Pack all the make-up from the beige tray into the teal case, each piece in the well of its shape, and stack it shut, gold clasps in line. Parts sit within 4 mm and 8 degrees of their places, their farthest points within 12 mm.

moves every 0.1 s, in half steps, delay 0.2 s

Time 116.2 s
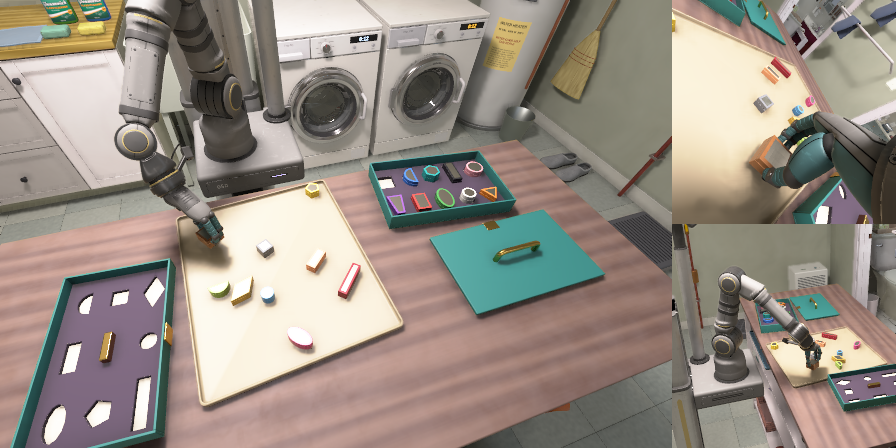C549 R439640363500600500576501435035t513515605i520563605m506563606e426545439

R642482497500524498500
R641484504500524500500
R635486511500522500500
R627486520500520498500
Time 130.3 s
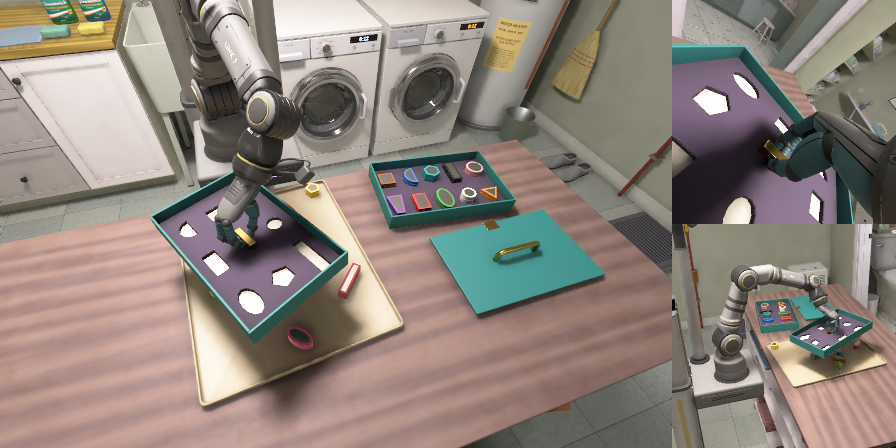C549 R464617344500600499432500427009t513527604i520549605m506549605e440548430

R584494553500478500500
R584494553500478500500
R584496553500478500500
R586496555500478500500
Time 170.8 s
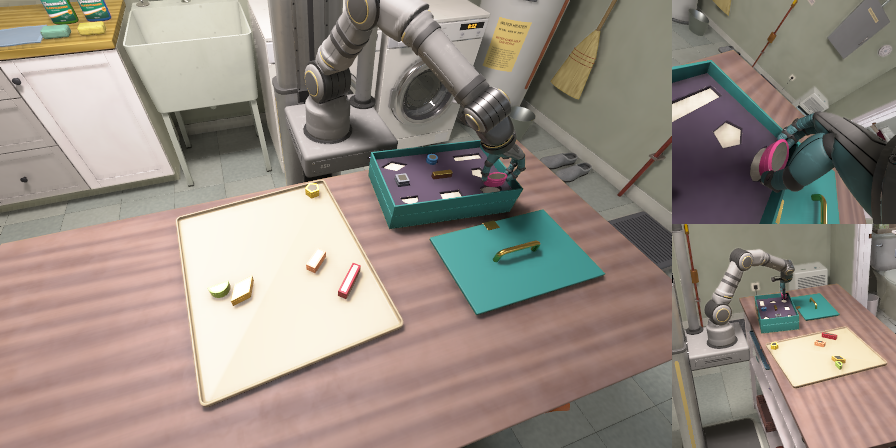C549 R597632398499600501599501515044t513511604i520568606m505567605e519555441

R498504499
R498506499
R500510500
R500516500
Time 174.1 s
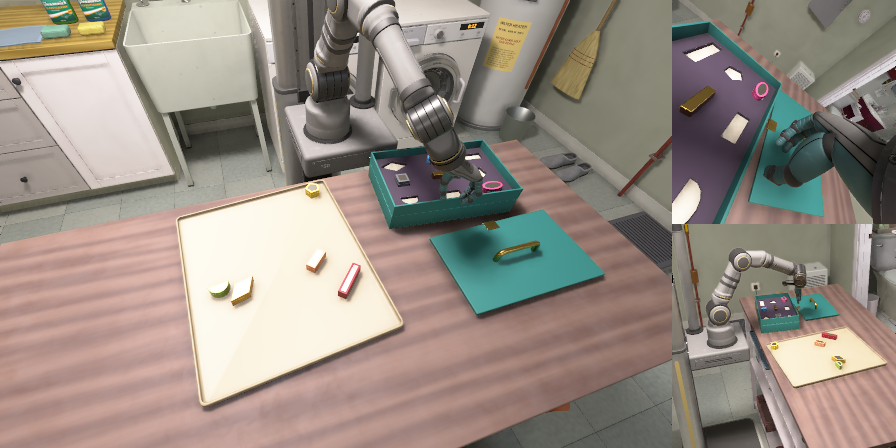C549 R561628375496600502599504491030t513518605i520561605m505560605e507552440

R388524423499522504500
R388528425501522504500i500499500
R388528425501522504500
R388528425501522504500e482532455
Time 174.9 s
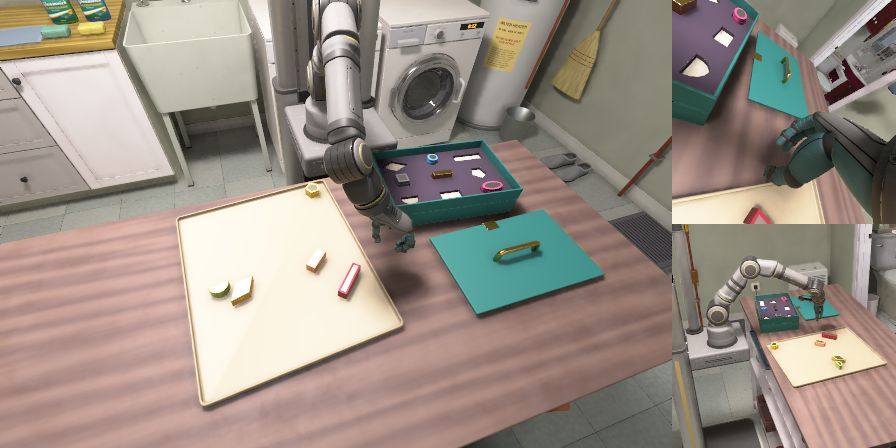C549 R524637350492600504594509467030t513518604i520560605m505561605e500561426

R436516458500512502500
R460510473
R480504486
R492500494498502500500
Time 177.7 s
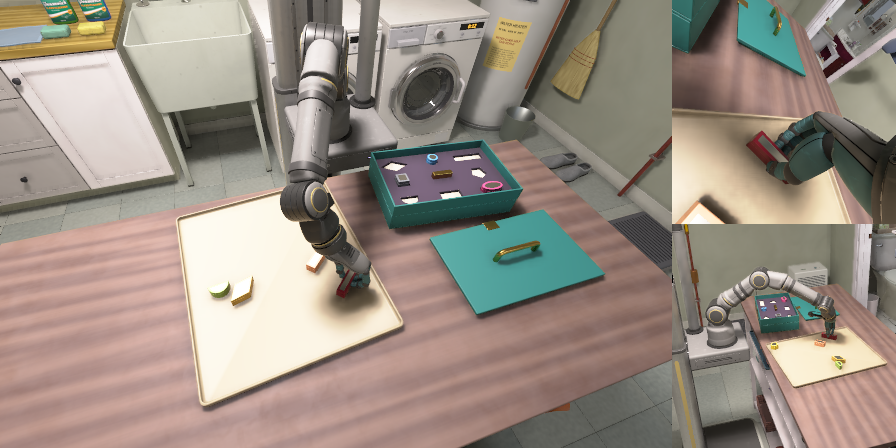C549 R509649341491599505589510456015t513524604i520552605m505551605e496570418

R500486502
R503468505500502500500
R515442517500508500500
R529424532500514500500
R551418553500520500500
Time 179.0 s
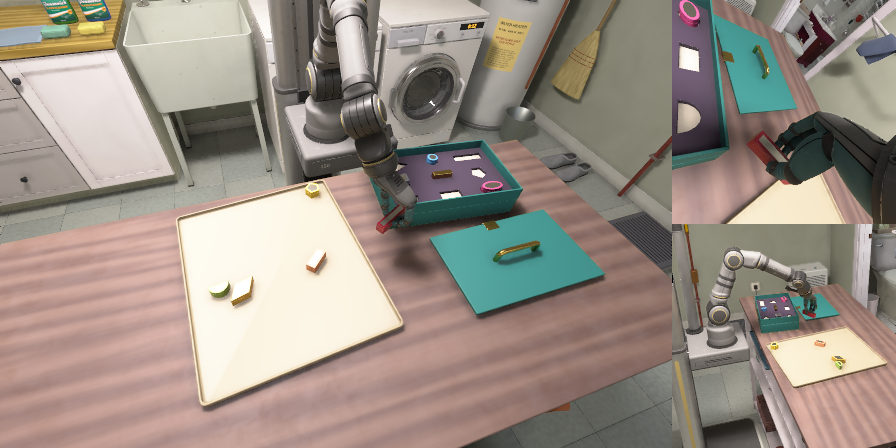C549 R535627368493599508571511431014t513524604i520552605m505551605e503547451

R596492602500530498500
R596496602501530498500
R596498604501530498500
R594502604502530500500
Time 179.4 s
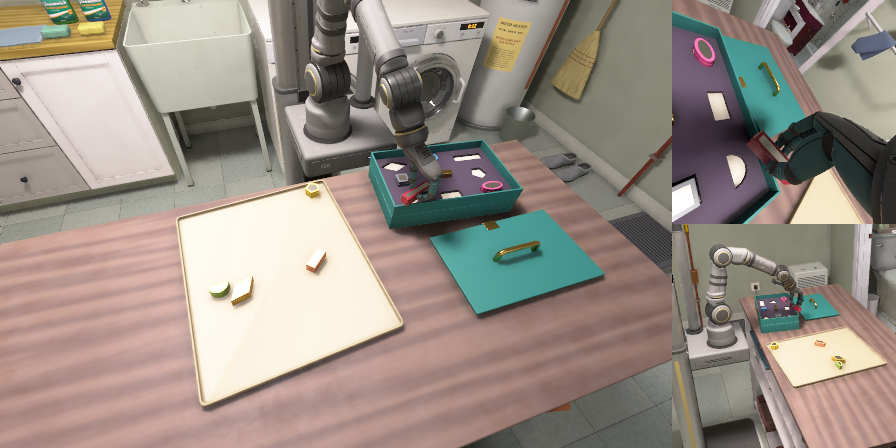C549 R551626385494599508559510420014t513524604i520552605m505551605e501544463

R594504602500530500500
R594506602500530500500
R593508600500532498500
R594510602501532498500
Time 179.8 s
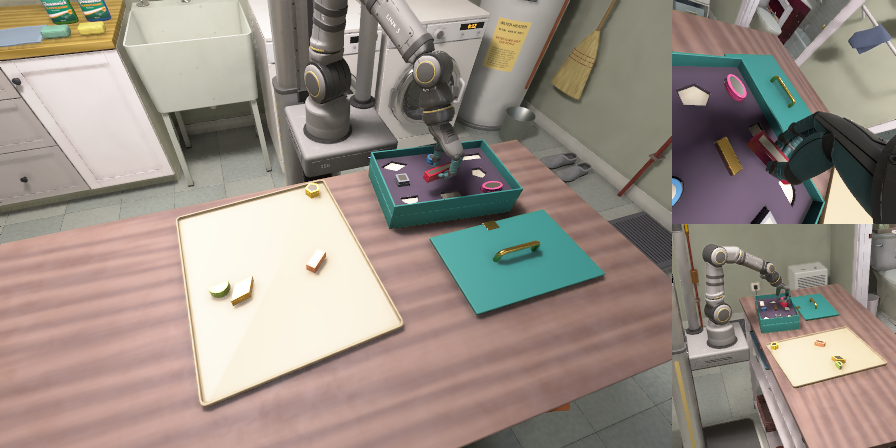C549 R566627403495599509545511411014t513524604i520552605m505551605e501544467

R593512600501532498500
R588514595501528498500
R579514585500526498500
R562512567500520498500
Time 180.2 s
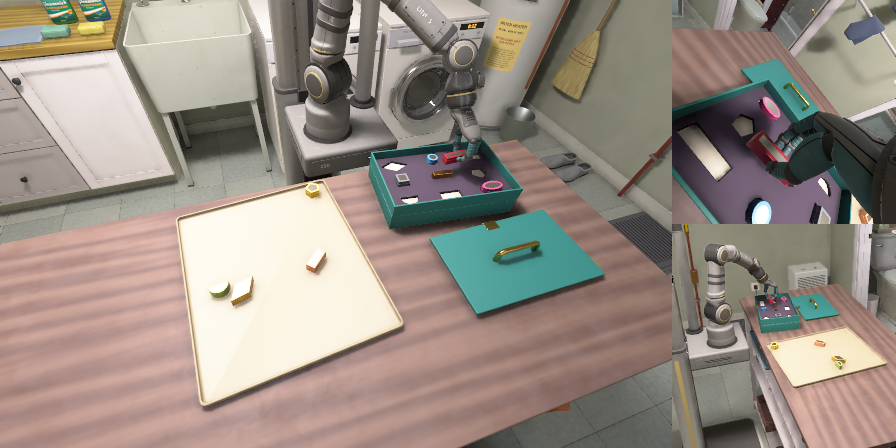C549 R582629420497599510529511405014t513524604i520552605m505551605e508545465

R545508548500516500500
R525504527
hold
hold
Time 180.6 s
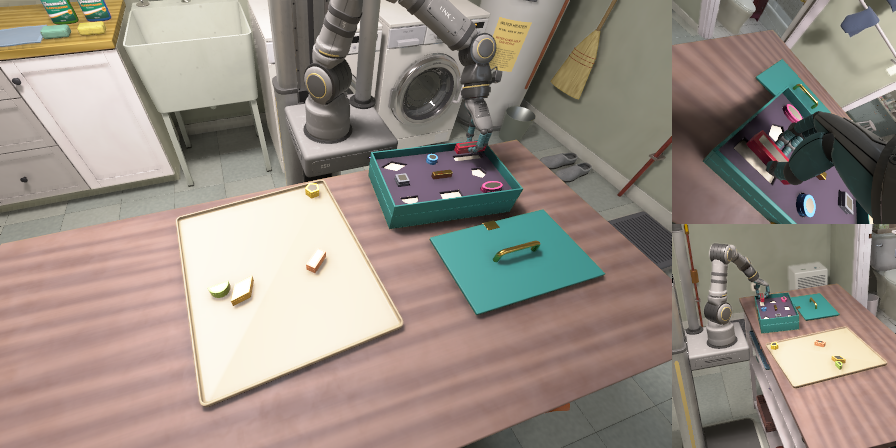C549 R591630429498599510519510402014t513524604i520552605m505551605e515546463

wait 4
R497500497
Rt500512497i499495499m500493496
hold
hold
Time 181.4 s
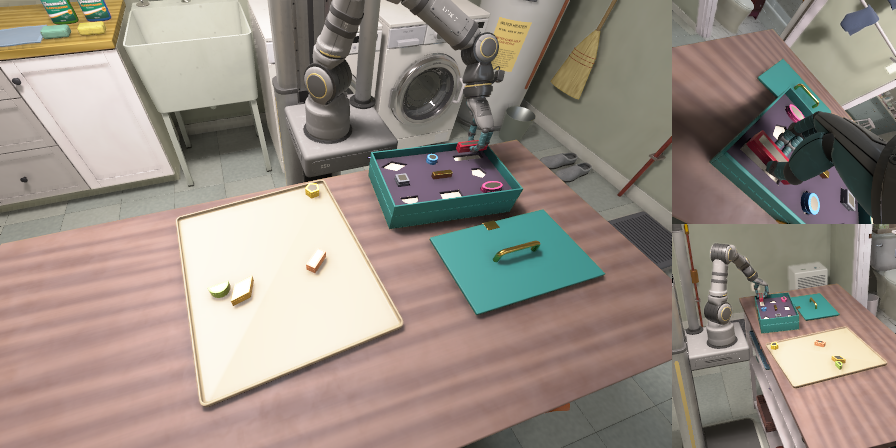C549 R591631429498599510519510402014t513524604i520552605m505551605e515547462

R498500499498498500500
R497502497494496501500
R497508497492494502500
R497516497494494501500
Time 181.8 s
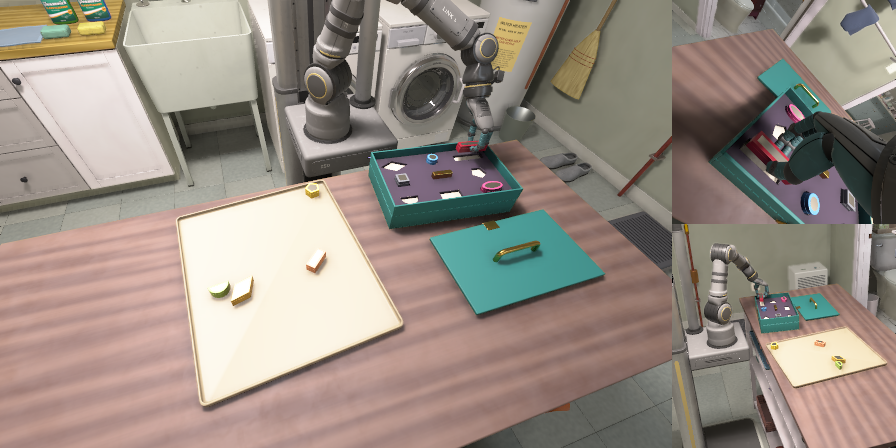C549 R591631429498600510520510402015t513524604i520552605m506551605e515547462

R498516499496496501500
R498514499
R498512499
R498514499
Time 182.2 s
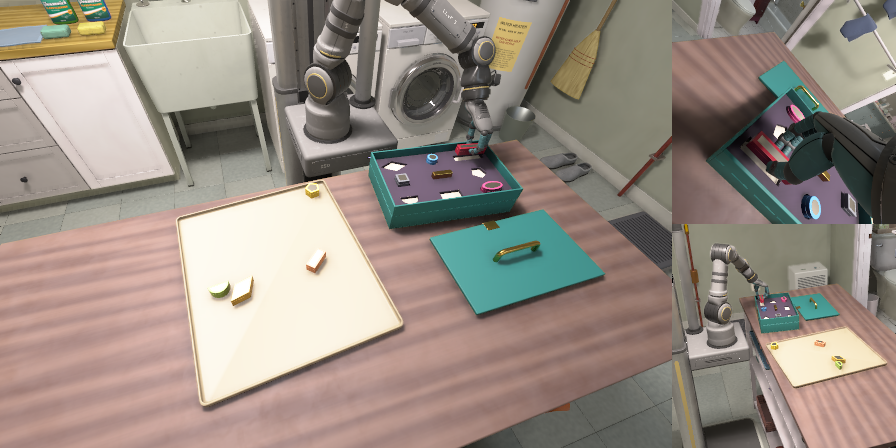C549 R591633429497600506522506403015t513524604i520552605m506551605e516547462

R498516499
R498516499
R500512498
hold
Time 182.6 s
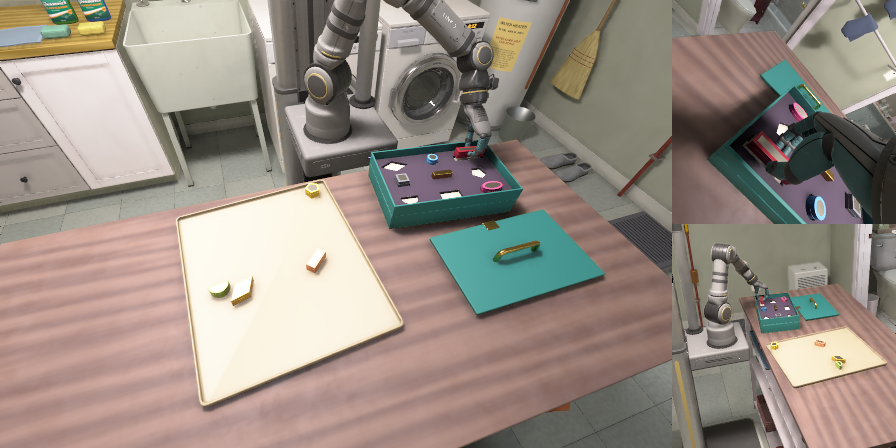C549 R591636429497600506522506403015t513524604i520552605m506551605e517547462

hold
hold
R498498499t500509498i500496499m500495498
R498498500t500503499i500499499m500498499
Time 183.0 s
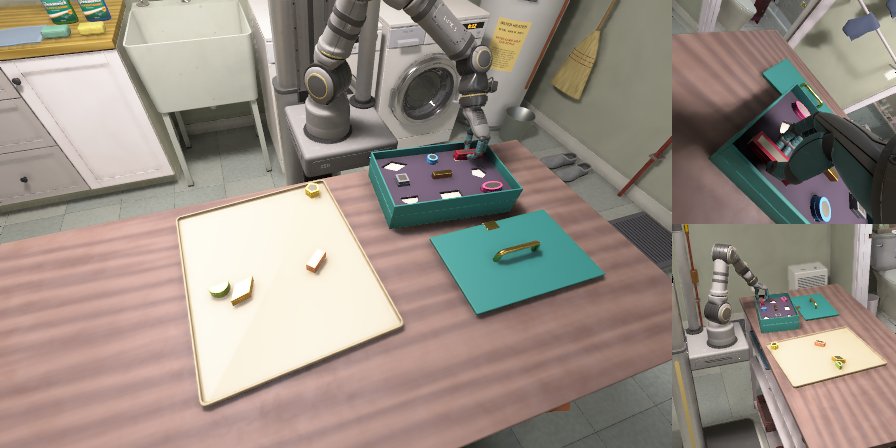C549 R591637429497600506522506403015t513524604i520552605m506551605e517548461

Rt500499500i500501500m500501500
R498498500t500499500i500502500m500501500
Rt500499500i500502500m500502500
Rt500498500i500503500m500502500
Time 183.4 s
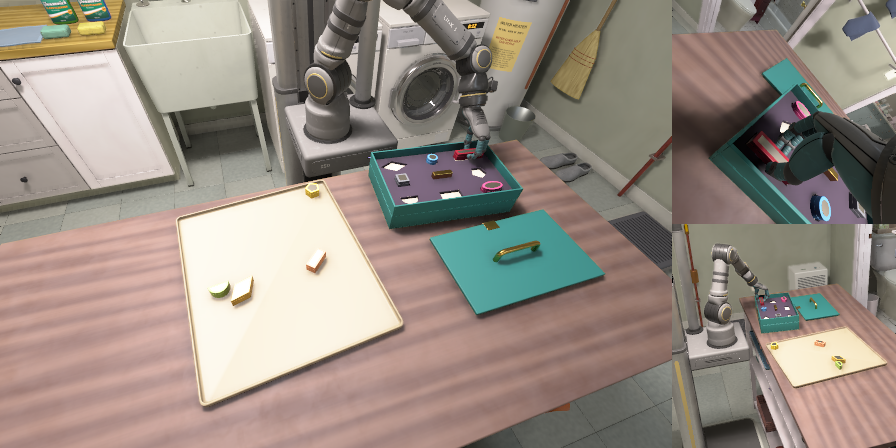C549 R591637429497600506522506403018t513522604i520553605m506552605e517548461

Rt500497500m500502500
Rt500499500m500502500
R498492499i500502500m500503500
R497480497i500502500m500503500
R486470487t500496500i500506500m500507500
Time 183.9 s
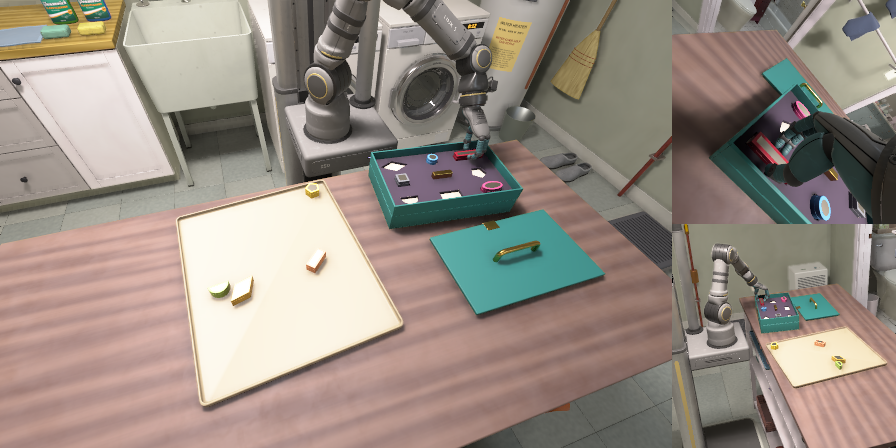C549 R591637429497600506522506403023t513520604i520556605m506555605e517547462

R472464470t500491500i500510500m500511500
R448466447499498502500i500509500
R428470427499496502500
R412476413497494505500
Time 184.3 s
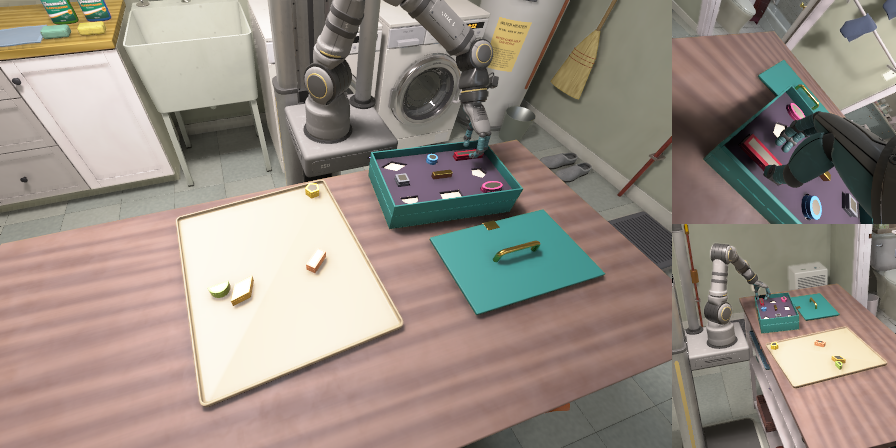C549 R589632427497600506522506403036t513515604i520564605m506564605e513546463

R406484404497494505500
R401490403497494505500
R399494402497494505500
R397496404497494505500
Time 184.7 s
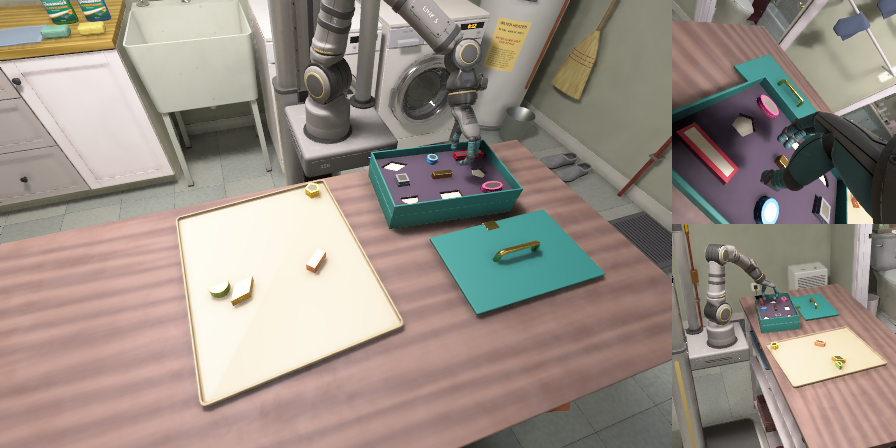C549 R575629413494600504525506403043t513512604i520567605m506567605e504544467

R397498404497494505500
R396498407495494505500
R395502409495494505500
R393502410495494505500
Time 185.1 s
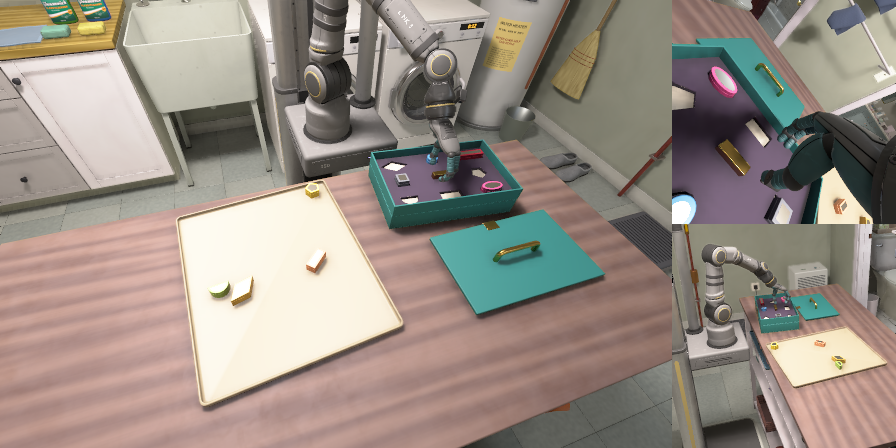C549 R558628397492600503529505404043t513512604i520567605m506567605e500544468

R391504412497494505500
R389504412497494505500
R388506415497494505500
R386508417495494505500
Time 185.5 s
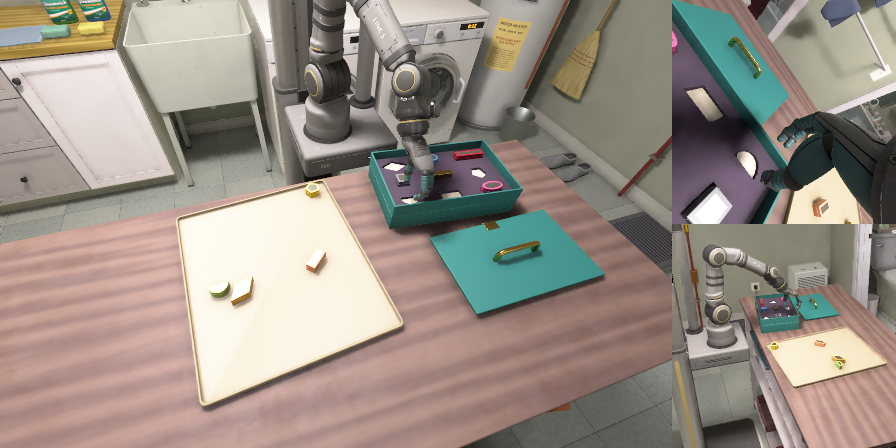C549 R540629383489599500532504405043t513512604i520567605m506567605e499544465

R385510420496492507500
R381510423496492507500
R380512425496492507500
R381512429495494505500
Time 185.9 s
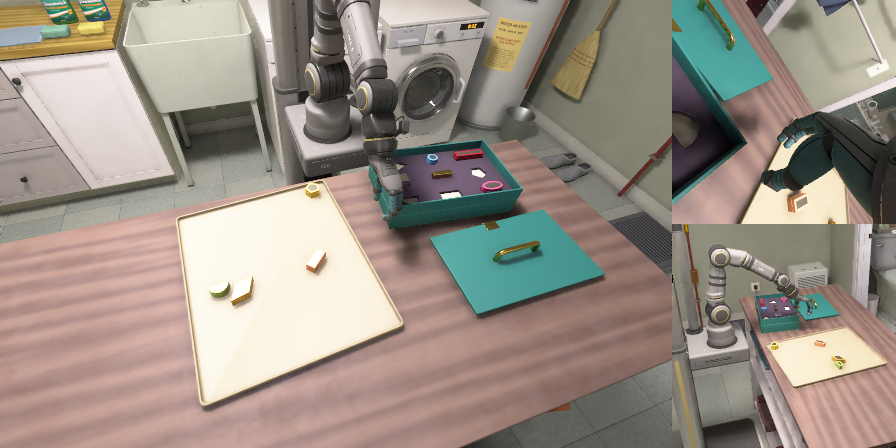C549 R522630369487599498535503406043t513512604i520567605m506567605e500545459

R380514431495494505500
R380516433495494505500
R378518434495492505500
R379518436495492505500
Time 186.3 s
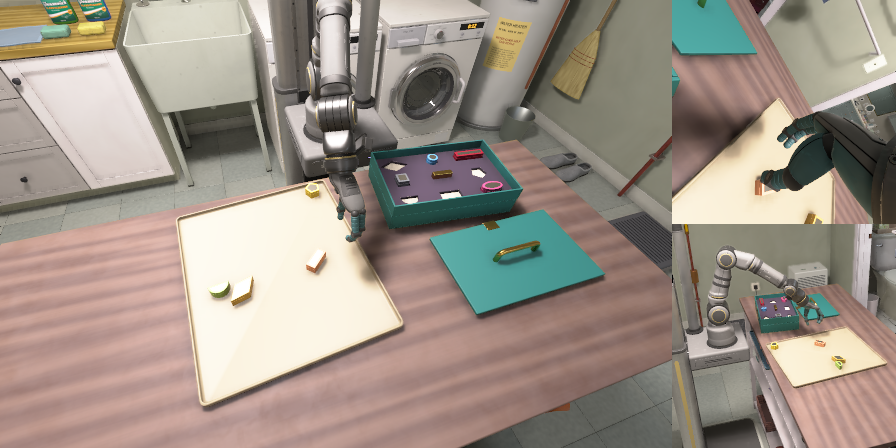C549 R499632356483599496538502408043t513512604i520567605m506567605e498547450

R377520438495492505500
R378520440e457538437
R378524440495494503500e453544436
R381524443495494503500
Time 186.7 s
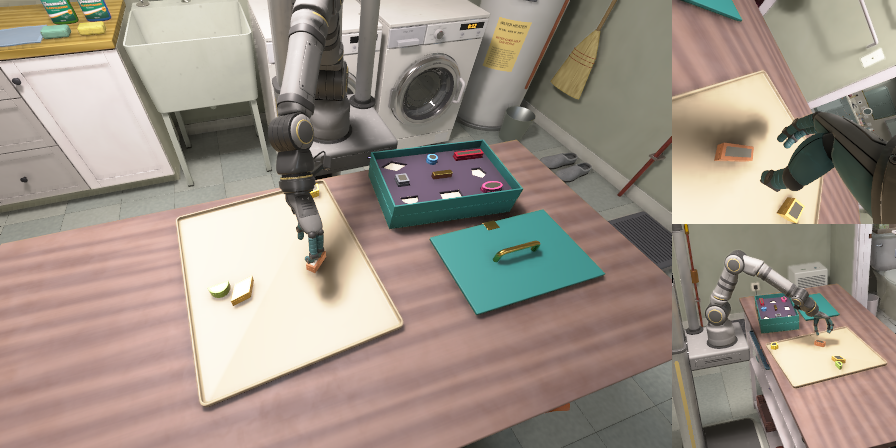C549 R482635347481598493542501409043t513512604i520567605m506567605e491552439

R388524450495494505500
R407522458497494505500
R430518468
R455512478
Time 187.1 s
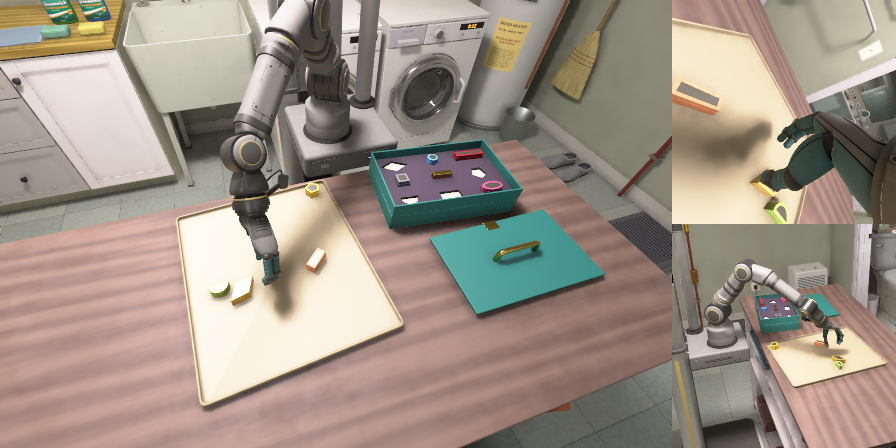C549 R462639338480597490545500411043t513512604i520567605m506567605e483560429

R477506489
R491500496498500500500
hold
R500500500
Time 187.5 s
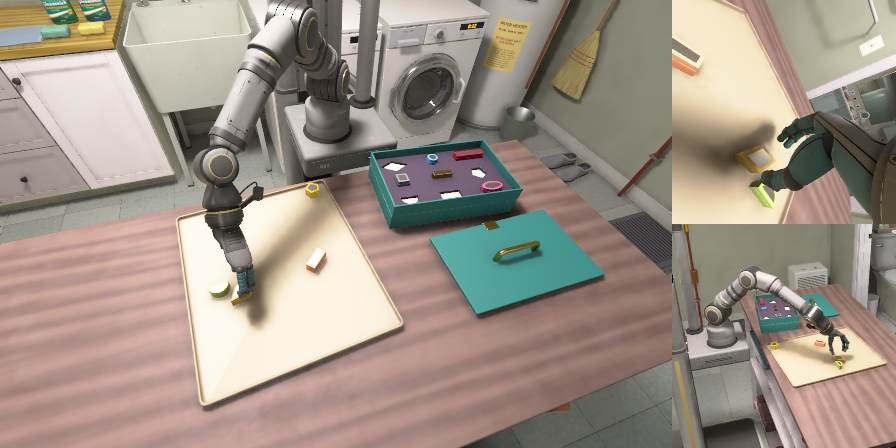C549 R454641335479597489546500411043t513512604i520567605m506567605e480564427

hold
hold
hold
R502500501
hold
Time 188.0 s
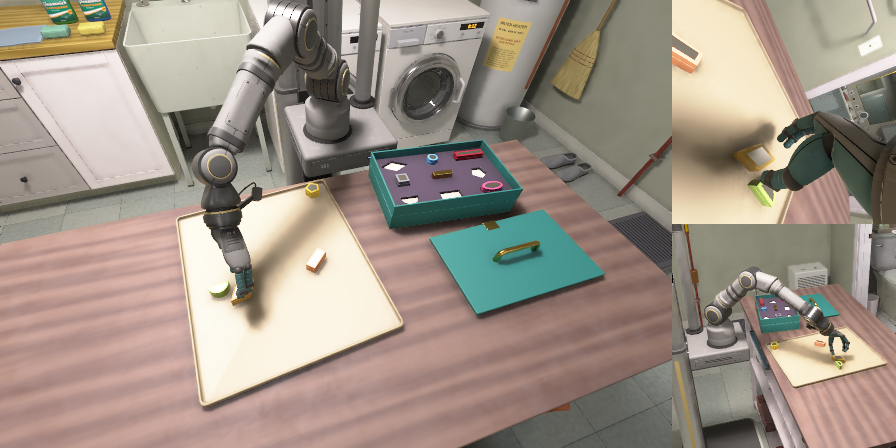C549 R454641335479597489546500411043t513512604i520567605m506567605e479564427

R502500501
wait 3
R502510500
R502520501500498500500
R502534501
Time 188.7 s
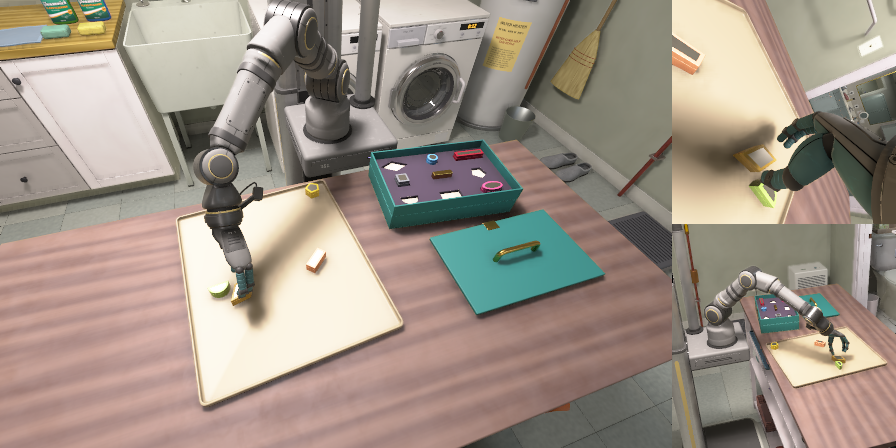C549 R455641335479597489546500411043t513512604i520567605m506567605e480563427

R500540500t500503500i500497500m499497500
R502538500t500506500i500495500m499495500
R500530500i500495500m500495500
R500518500t500504500i500495500m500495500
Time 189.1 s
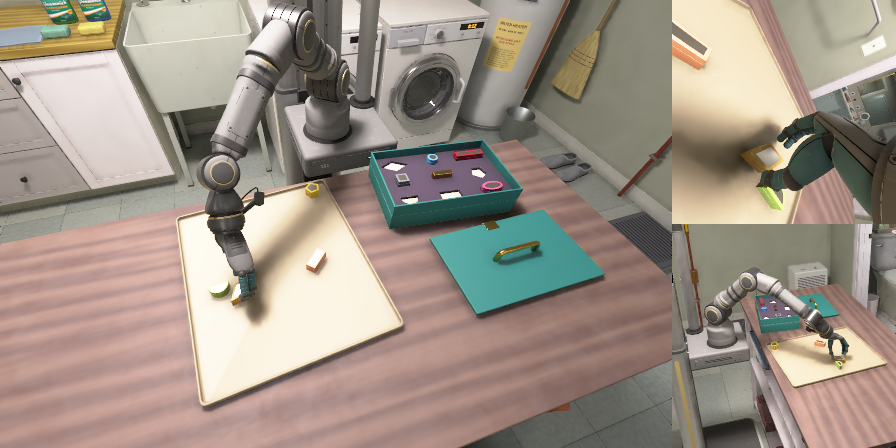C549 R455647335479597489547500412038t513514604i520565605m505565605e478565426

Rt500504500i500495500m500495500
Ri500495500m500495500
R500502500t499500500i500499500m501500500
Rt500505499i500498499m500499499
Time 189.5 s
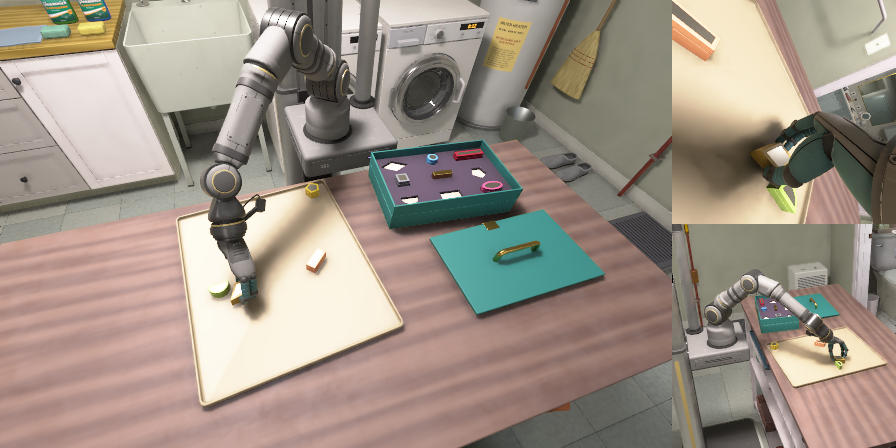C549 R455650335479597489547500412030t513517605i520560605m505560605e477566425

Rt501511498i499496499m500496499
Rt501514497i499495499m499494498
hold
R505496503t501513497i499493499m500493498
R513488511
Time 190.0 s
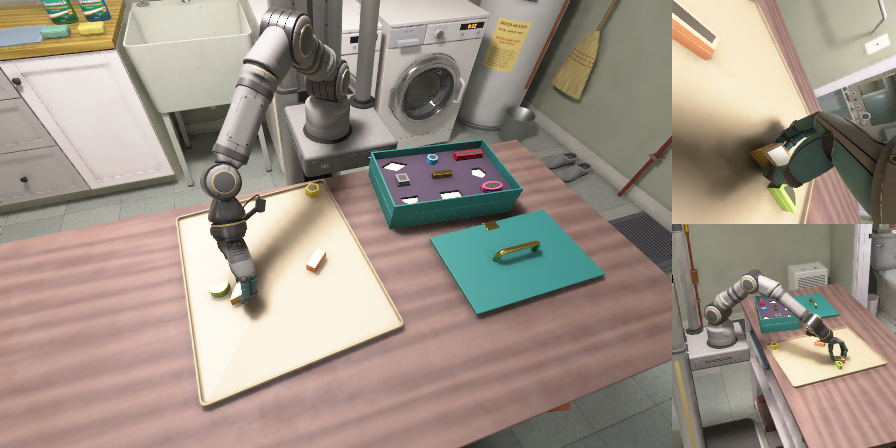C549 R455650335479597489547500412028t513519604i520559605m505560605e477566425

R529478526500504500500
R548470542500510500500
R569464559500516500500
R584462572500522500500
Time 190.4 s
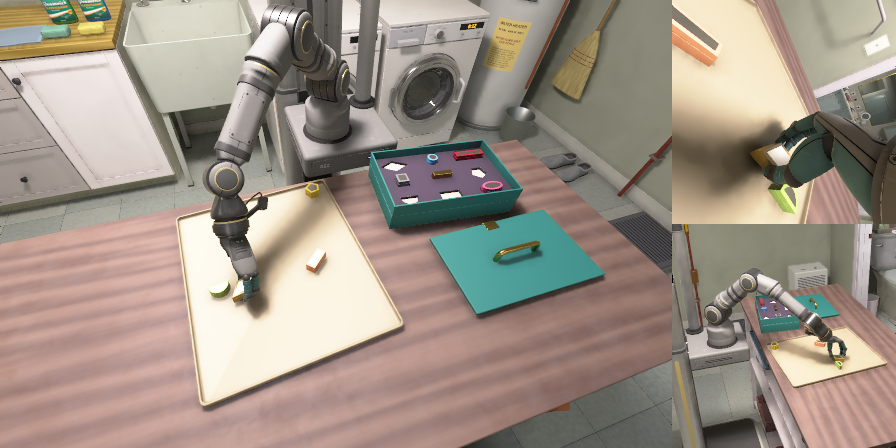C549 R458648337479597489546500411028t513519604i520559605m506560605e480562428

R594460579500526500500
R599462582500528500500
R595466581502528500500
R587470577502526500500
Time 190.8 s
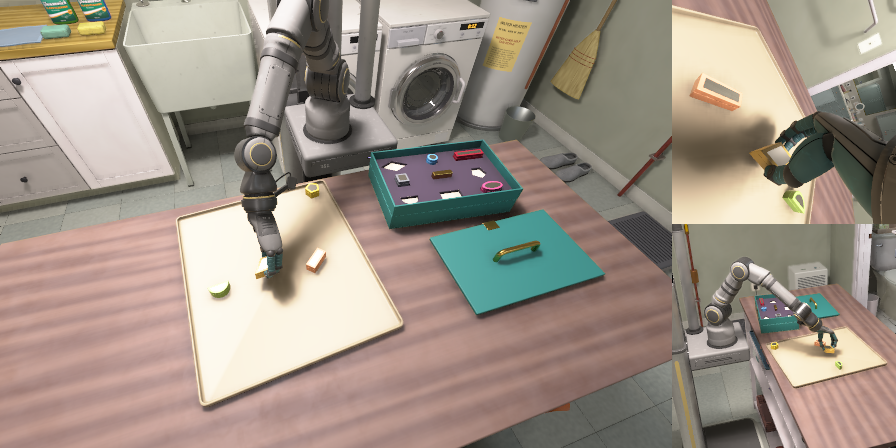C549 R471642349477597491535499406028t513519604i520559605m506560605e490551441

R580474571502524500500
R574476564500522500500
R569478561502520500500e509484570
R568480557501520498500
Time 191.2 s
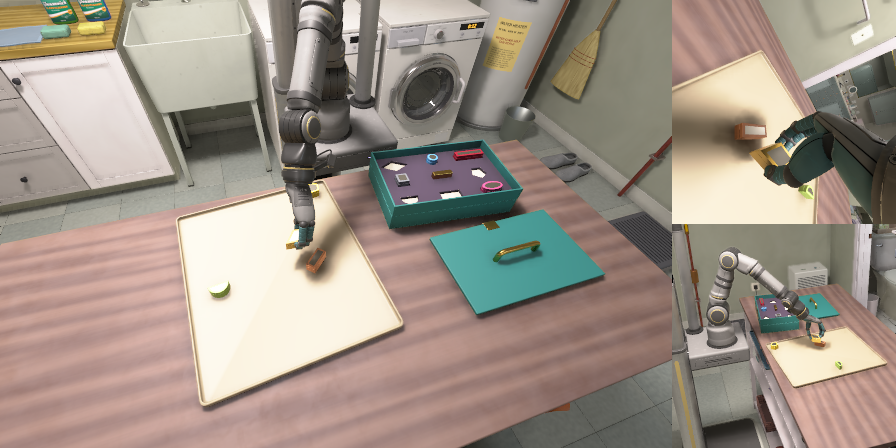C549 R487636363476597495519500402028t513519604i520559605m506560605e500546454

R572480566502522500500
R581478575500526500500
R587474583499528502500
R590472589496530501500
